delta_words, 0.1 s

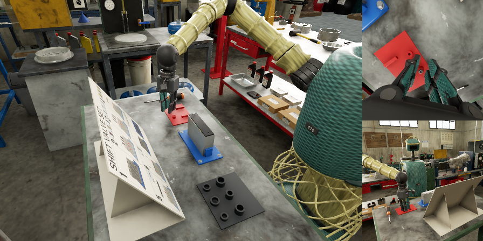R -53 512 808, -1 100 -3, -89 0 46, 23. Camera 554, 0 59 81, 100 -1 0

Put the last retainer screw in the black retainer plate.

R down 3
